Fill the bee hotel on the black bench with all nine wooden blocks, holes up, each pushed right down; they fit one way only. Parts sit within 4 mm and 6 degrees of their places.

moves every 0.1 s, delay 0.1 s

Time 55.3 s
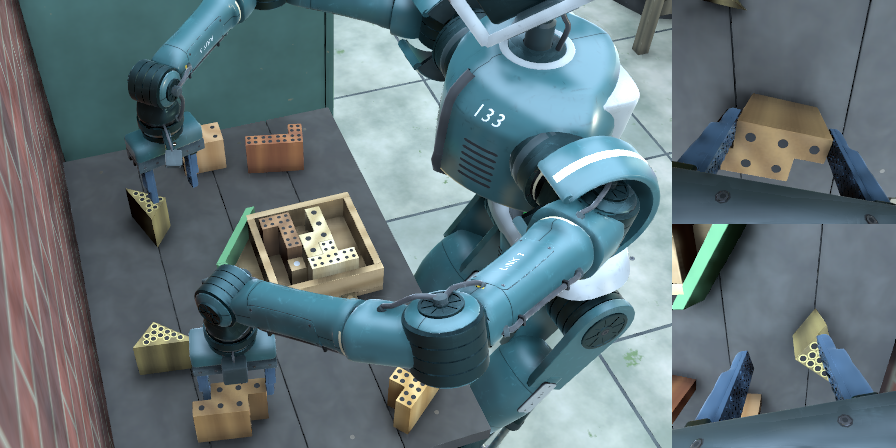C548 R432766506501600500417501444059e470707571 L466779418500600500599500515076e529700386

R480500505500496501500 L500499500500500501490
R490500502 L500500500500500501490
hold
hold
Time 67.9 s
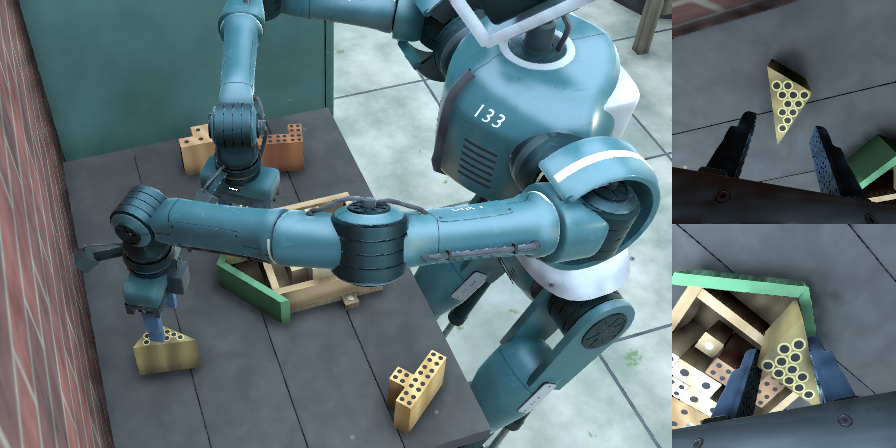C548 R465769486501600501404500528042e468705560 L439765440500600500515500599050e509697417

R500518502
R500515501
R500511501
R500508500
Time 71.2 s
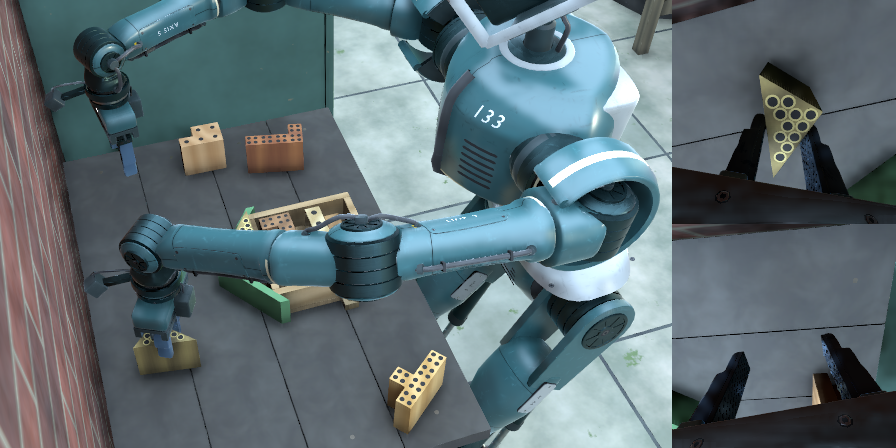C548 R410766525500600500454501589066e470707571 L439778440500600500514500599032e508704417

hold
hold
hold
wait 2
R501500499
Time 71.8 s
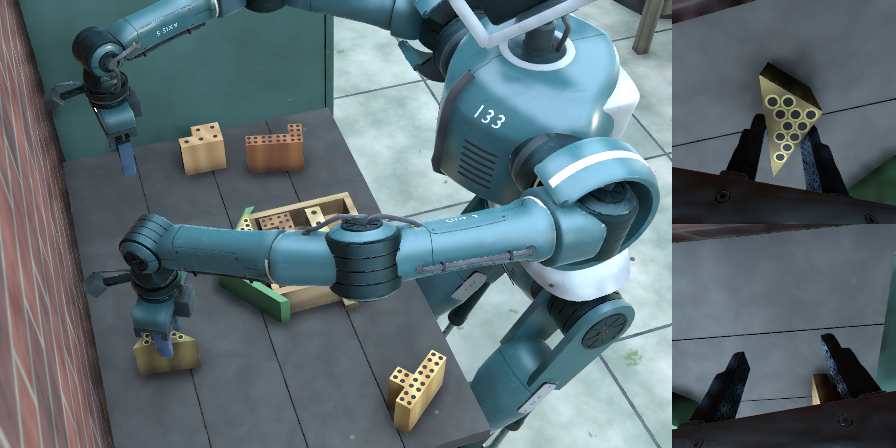C548 R410766525501600500455501589066e470707570 L439778440500600500514500599032e508704417

hold
hold
hold
L500492500
L500481500
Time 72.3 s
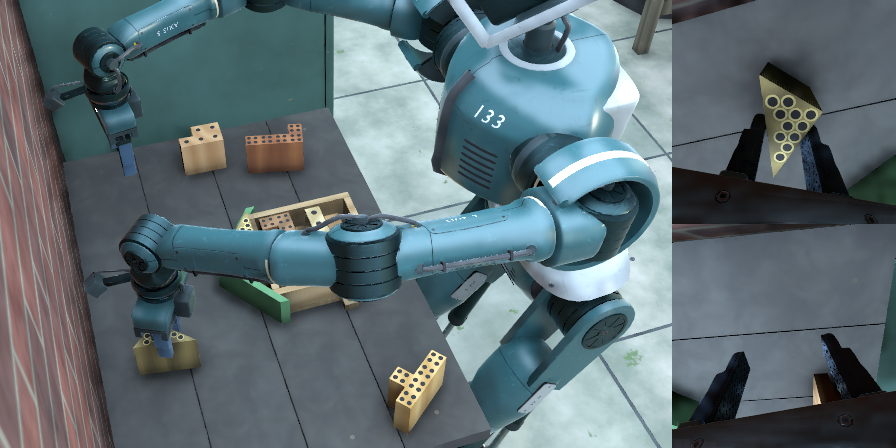C548 R410766525501600500455501589066e470707570 L439778440500600500514500599032e508704417

L499464500
L500453501
L503455503500502500500
L507466508500506499500e505477501
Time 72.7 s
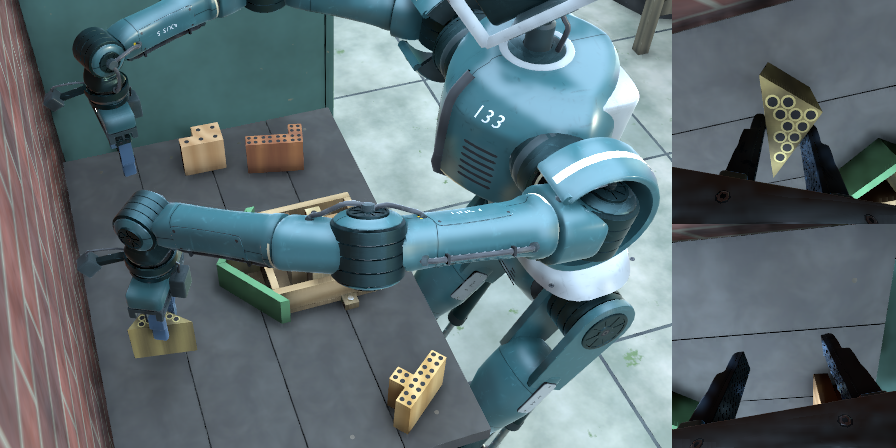C548 R410766525501600500455501589066e470707570 L439764440500600500514500599032e510697416

L515480520500513499500
L524492533500522500500
R500500500 L534499544500529500500
L540499549500533500500
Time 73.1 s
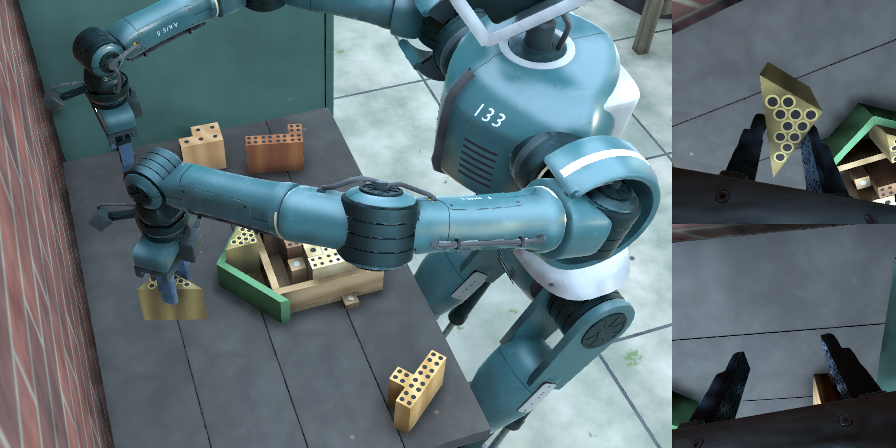C548 R410766525501600500455501589066e470707570 L445755448500600500532500595032e512689415

L543500549500533500500
L541500544500530499500
L531501532501522499500
L519502520501514499500
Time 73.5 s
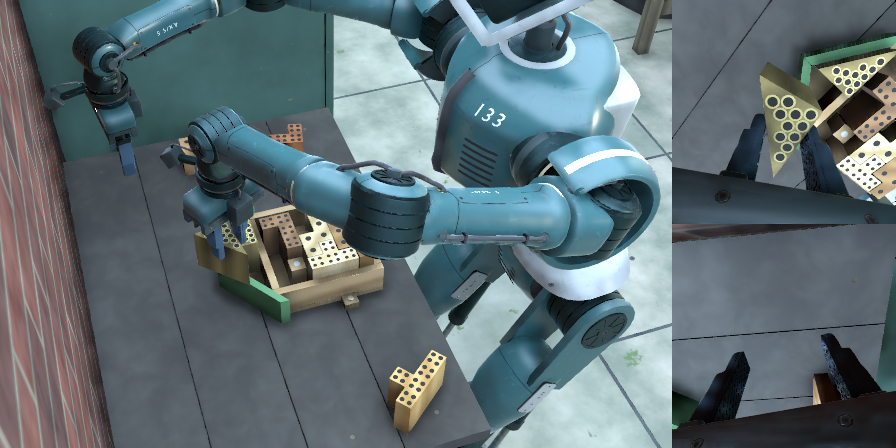C548 R410766525501600500455501589066e470707570 L462755469500600499572501569032e514684416

L509501509
L503500503500502500500
hold
hold
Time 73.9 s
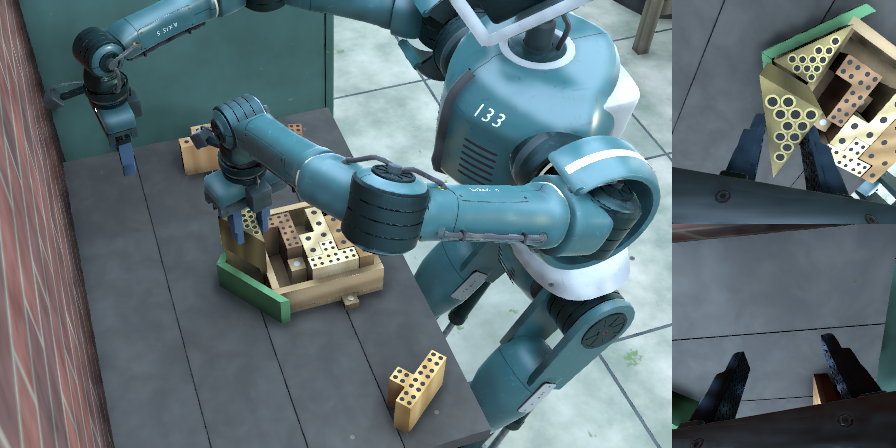C548 R410766525501600500455501589066e470707570 L467755474500600500580500559032e514683417

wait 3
L500501499
hold
L500500500
hold
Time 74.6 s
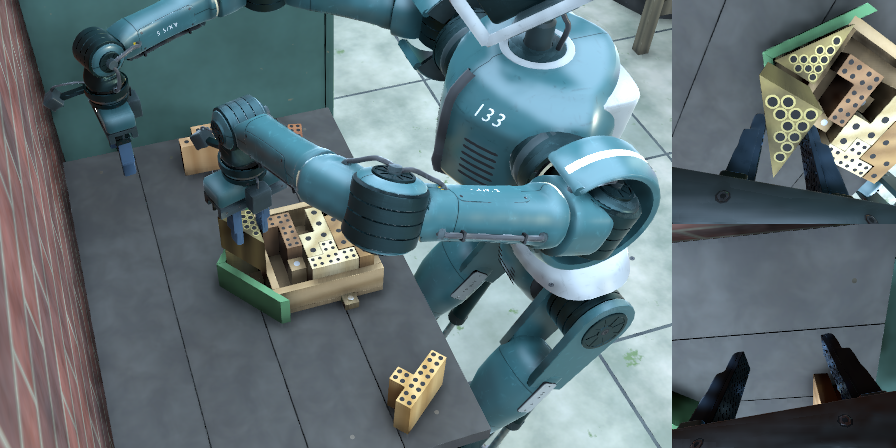C548 R410766525501600500455501589066e470707570 L467755474500600500580500559032e514683416

hold
L501502500
L503504500
L503504500
L502504500
L502505500
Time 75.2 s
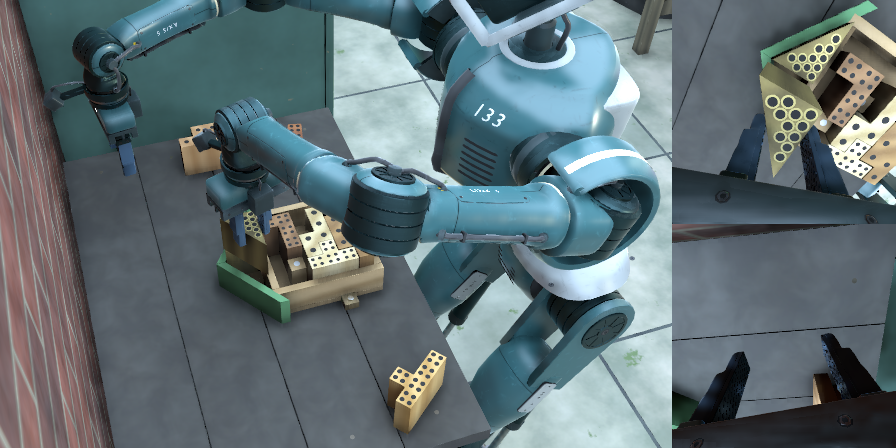C548 R410766525501600500455501589066e470707570 L468757474500600500580500560032e514684416

L501505500
L500504500
L500504500
L500503500
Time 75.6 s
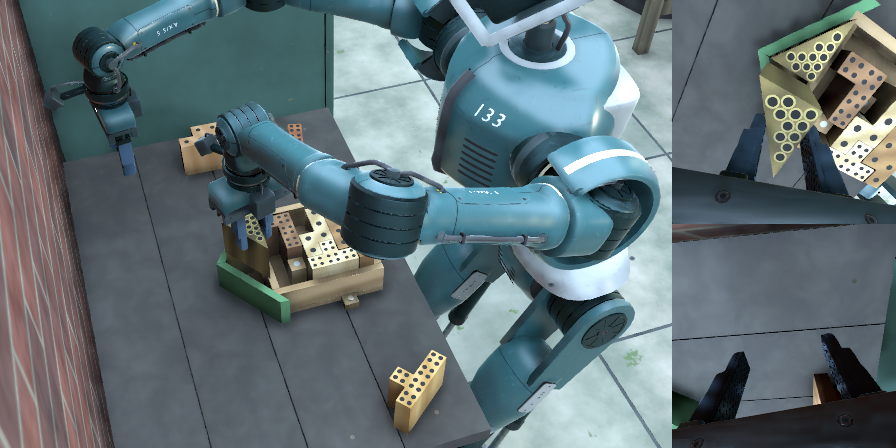C548 R410766525501600500455501589066e470707570 L468759474500600500580500559032e513685416

hold
hold
hold
L499506501
L499511502
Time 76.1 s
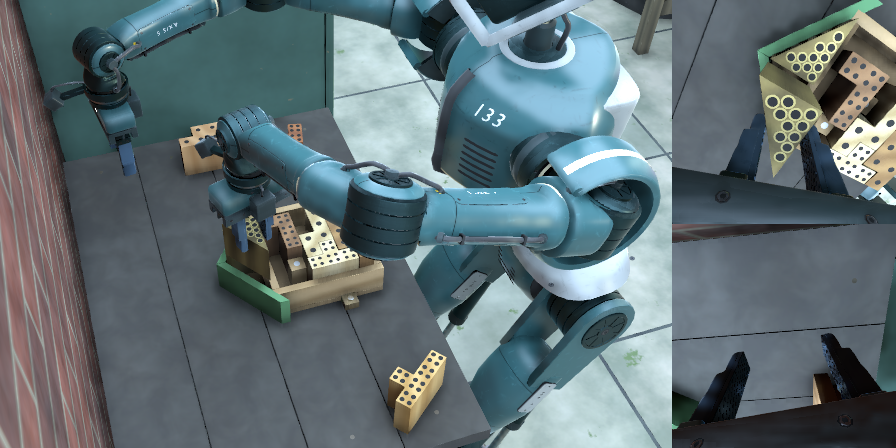C548 R410766525501600500455501589066e470707570 L469760474500600500580500559032e513685416

L500513501
L500513500e498503503
L501515500
L500517500
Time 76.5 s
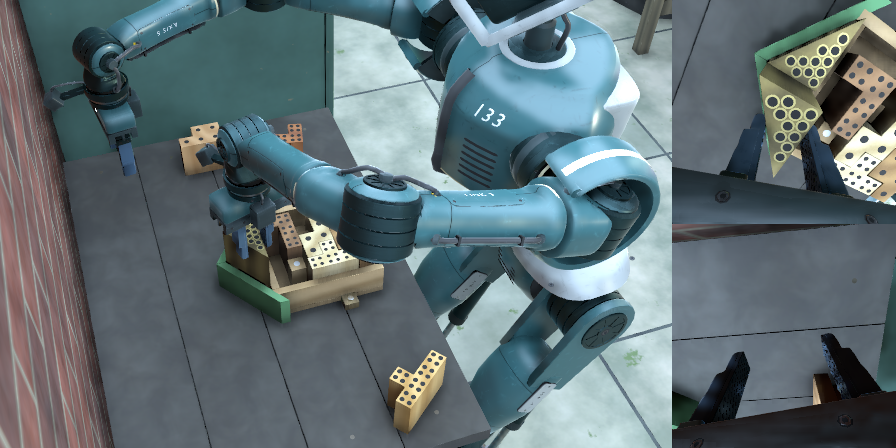C548 R410766525501600500455501589066e470707570 L468765474500600500580500559032e512687417

L501518499
L501517499
L501514500
L500511500
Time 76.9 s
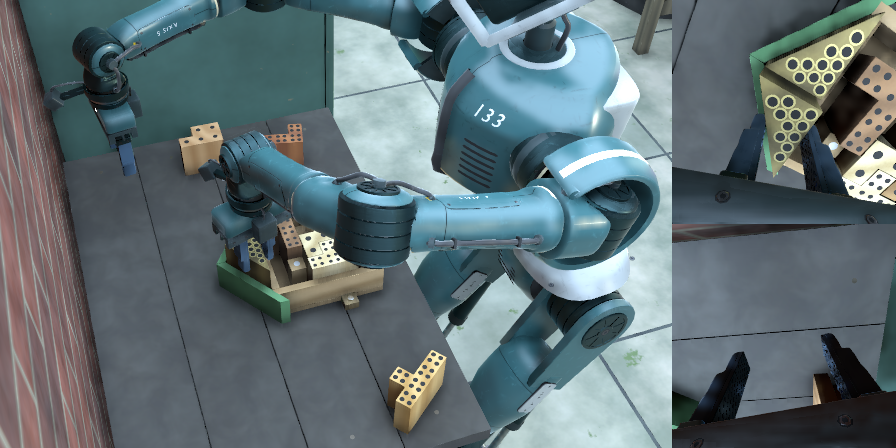C548 R410766525501600500455501589066e470707570 L468772474500600500580500560032e511691417

L500508500
L500506500
hold
hold
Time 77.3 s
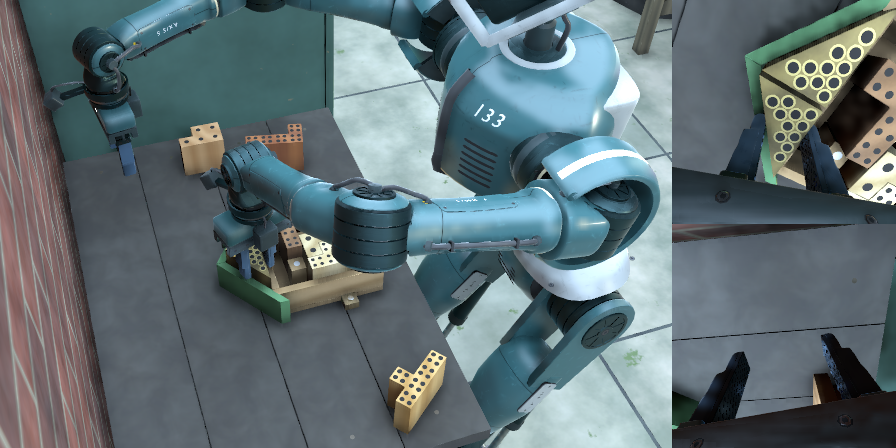C548 R410765525500600500455501589066e470707570 L468776474500600500580500559032e510693418

hold
L500502500500499500510
L500502500500499500506
hold
L500500500
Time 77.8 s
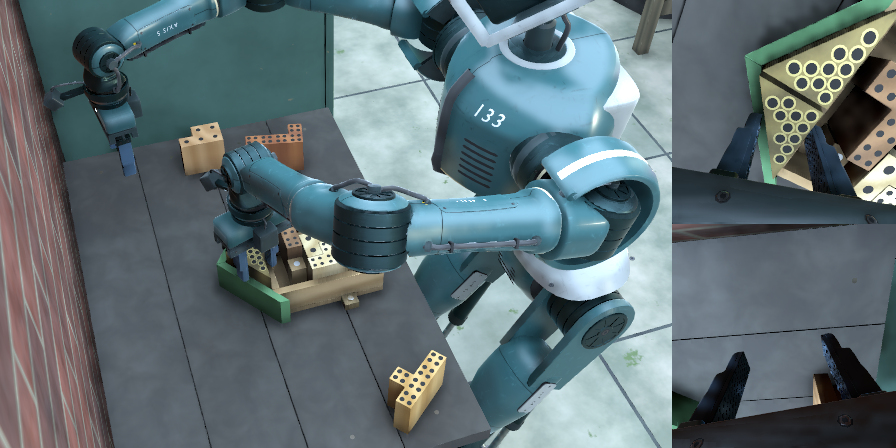C548 R410766525501600500455501589066e470707570 L468776474500600500580500560038e510693418

hold
hold
L500493500
L500486499
L501477496500502500500
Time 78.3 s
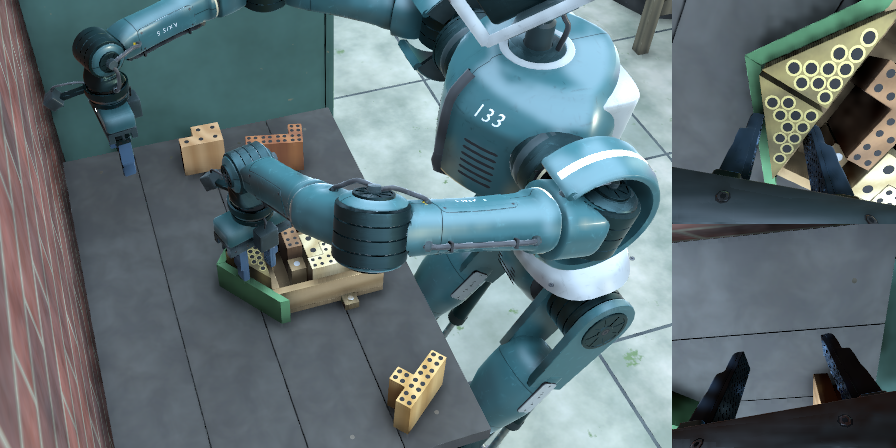C548 R410766525501600500455501589066e470707570 L469775474500600500580500560038e510692418

L503473492500505499500
L506479482500509500500
L511489470500514500529
L516496458500519500500
